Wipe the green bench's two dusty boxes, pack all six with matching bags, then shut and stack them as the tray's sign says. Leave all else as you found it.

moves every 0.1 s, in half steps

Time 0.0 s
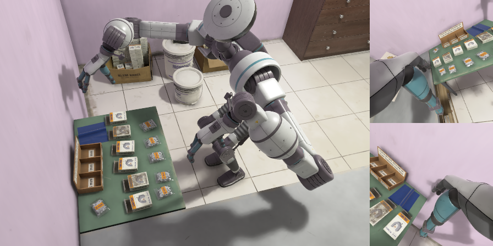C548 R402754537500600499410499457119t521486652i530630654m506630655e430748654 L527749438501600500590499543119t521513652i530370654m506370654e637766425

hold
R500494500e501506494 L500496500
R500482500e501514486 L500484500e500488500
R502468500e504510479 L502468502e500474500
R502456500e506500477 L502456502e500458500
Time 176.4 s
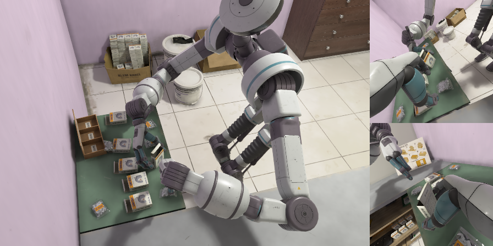C548 R473799464565565460449499414086t521505654i530611655m506611655e484791615 L489782420490599497526500404044t520486650i521398651m508446593e602755374

R458458526
R444440539
R442428550500498502500
R442420562501494508500
R438414569503486518500
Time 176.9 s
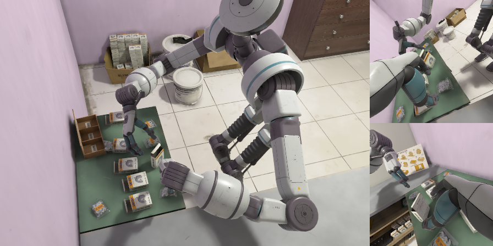C548 R460784475564566462450498413086t521505654i530611655m506611654e478783621 L489782420490599497526500404044t520486650i521398651m508446593e602755374

R432434562504474532500
R427462546507464546500
R429486532508458553500
R431494523508456555500
R435500520510456555500e455448478 L500500500
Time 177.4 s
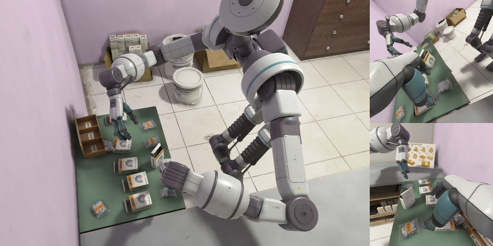C548 R442775487542589481480489403086t521505654i530611655m506611654e466769620 L489782420490599497526500404044t520486650i522398651m508446593e602755374

R437500522510458555500e460450483
R435500524508458555500e468454490
R439502524508460553500
R447502520507464548500
R458504516507472537500
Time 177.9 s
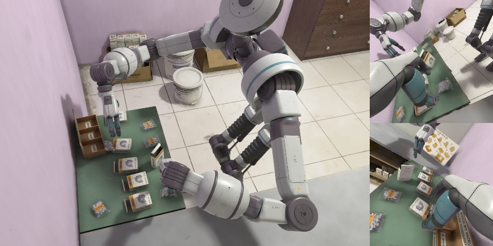C548 R425776493501600496519496402086t521505654i530611655m506611654e459758617 L489782420490599497526500404044t520486650i522398651m508446593e602755374

R475502509504484522500
R493500503501494508500
hold
hold
R500500500
Lt499501501i500499501m500500501
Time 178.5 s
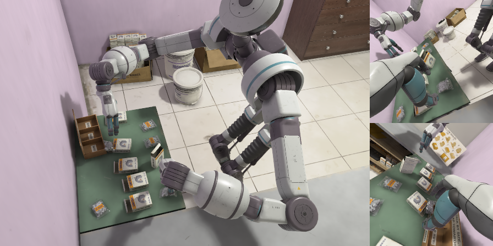C548 R421776494492600498526500404086t521505654i530611655m506611654e458757617 L489782420490599497526500404044t520486650i521398651m508446593e602755374

Lt500507503i501492503m499499514
Lt501517504i504487504m498485539
Lt503519502i506481502m498449555
Lt502519499i507484500m498435544
Lt501512498m499448519
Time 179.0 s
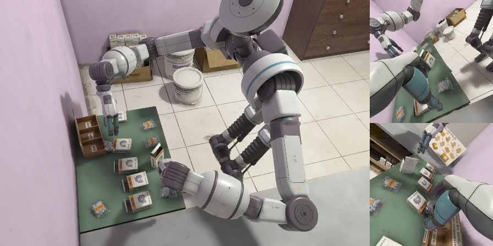C548 R421776494492600498526500404086t521505654i530611655m506611654e458757617 L489782420490599497526500404107t522510653i528374654m506391654e602755374

Li502494499m500473502
Lm500485500
hold
hold
hold
hold
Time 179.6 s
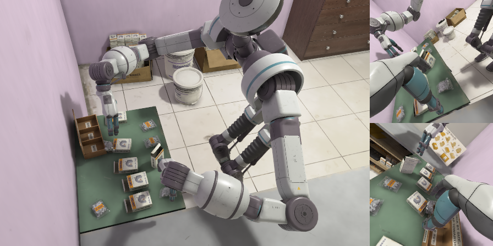C548 R421776494492600498526500404086t521505654i530611655m506611654e458757617 L489782420490599497526500404119t522513652i529370654m505370655e602755374

Le503484493
Le507458482
Le510438476
Le510434476
Le508436478
